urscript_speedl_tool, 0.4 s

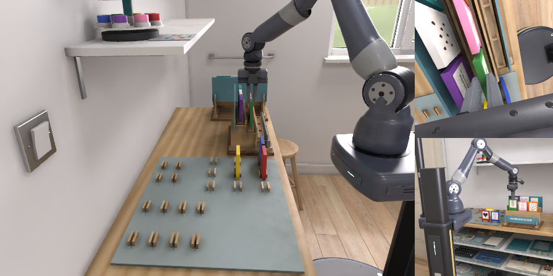R 167 366 1197, 0 100 -1, 100 0 -8, 11. Base. Camera 581, -1 40 91, 100 2 0

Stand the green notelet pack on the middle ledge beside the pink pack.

speedl(in_tool([0.001, -0.001, 0.016, 0.00, 0.00, 0.00]), a=5)
rq_move(234)
set_base([0.000, 0.000, 0.000])
